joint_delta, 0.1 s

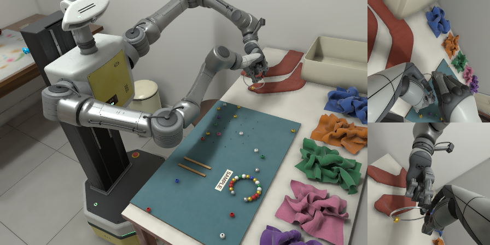R joints 82 7 -67 88 25 -59 41, 649 303 121, 50 16 -85, 42 82 40, 2, tips 18 38 122, 19 65 124, 7 49 68, -11 47 60. L joints 84 95 -84 110 143 -41 80, 603 308 139, 1 -98 -17, -58 -14 80, 1, tips 17 -39 134, 17 -63 135, 7 -49 68, -11 -47 60. Torso joints 513. Camera 888 -717 786, -41 64 -65, 89 45 -11

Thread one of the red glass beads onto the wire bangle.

R500500500500500500500501t500500500i500501499m500500501r500499500 L500500500500500500500499t507485495i502516494m500500500r500500500
